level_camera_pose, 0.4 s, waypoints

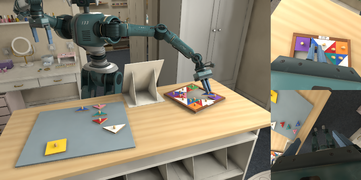R -518 208 1068, 0 100 0, -86 0 51, 110. L 429 539 1047, 27 81 -52, -89 1 -45, 10. Base. Camera 613, -2 45 89, 100 4 0
R370552517500600500414500551110 L607635512527581448411501455010 B500500500

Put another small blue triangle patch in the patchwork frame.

L607637512528581449412500453000
